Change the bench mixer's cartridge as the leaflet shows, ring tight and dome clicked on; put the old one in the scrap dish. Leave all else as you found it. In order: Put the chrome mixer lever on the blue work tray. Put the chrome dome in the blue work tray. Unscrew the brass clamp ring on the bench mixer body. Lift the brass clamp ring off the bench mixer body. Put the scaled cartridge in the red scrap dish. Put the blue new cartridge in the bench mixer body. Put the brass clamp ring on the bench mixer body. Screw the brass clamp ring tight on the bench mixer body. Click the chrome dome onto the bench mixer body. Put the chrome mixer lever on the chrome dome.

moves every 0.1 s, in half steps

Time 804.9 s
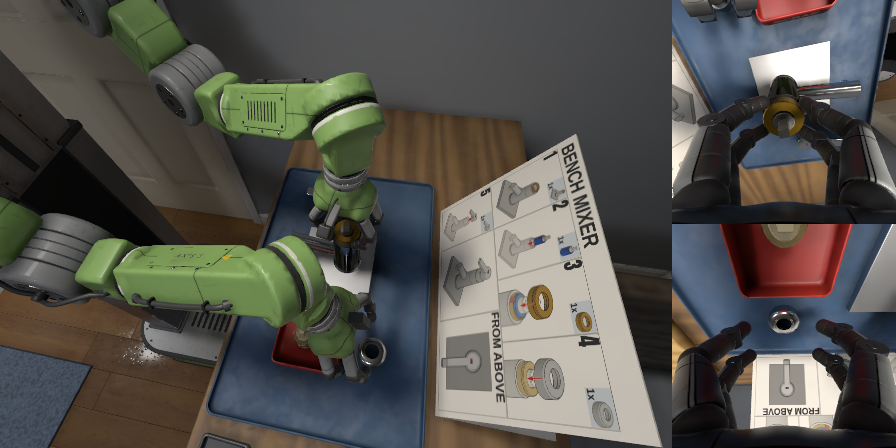C558 R502639277533594494517500599069t518457647i518542647m482542646r482458646e406593293 L499625321500600499408500538030t519523646i518477647m482475647r482524647e437580364

L497498503500516500500t500494498i500510497m500512496r500490497
L499498501500536500500t500488496i500519493m500522493r500481493
L499498501500556500500m500519494
L497498503500582500500i500517494r500483494
L496498502500600500500m500516495
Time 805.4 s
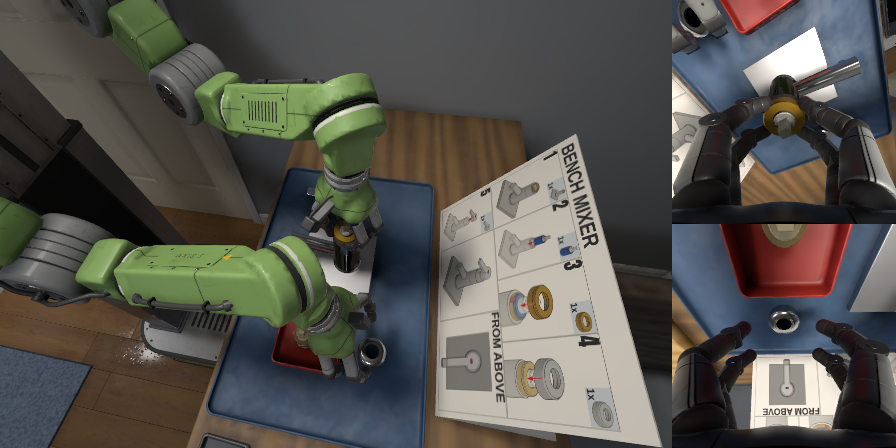C558 R503639277533594494517500599069t518457647i518542647m482542646r482458646e406593293 L499625321499600500429500571027t519521646i518479646m482478646r482522646e437580364

L496498502500610500500t499489496i500517494m500518494r500482494
L497498503500612500500t499487495i500520493m500520493r500479492
L497498503499612499500t499485494i500522491m500523491r500477491
L499498501499612499500i500523491m500524491r500476490
L497496500500612500500
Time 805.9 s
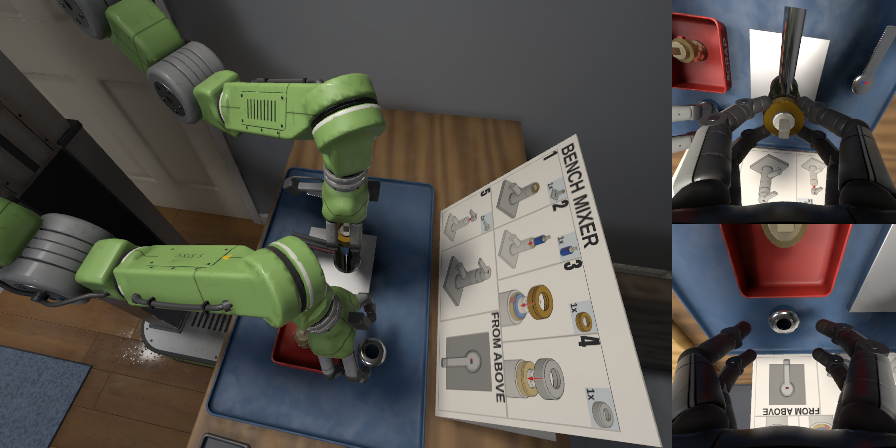C558 R502639277533594494517500599069t518457647i518542647m482542646r482458646e406593293 L499625321500600500519500598026t519521646i518479646m482478646r482522646e437579364

L497496500500612500500
L497498500500612500500
L499496501500612500500
L497496500500612500500
L497496500500612500500
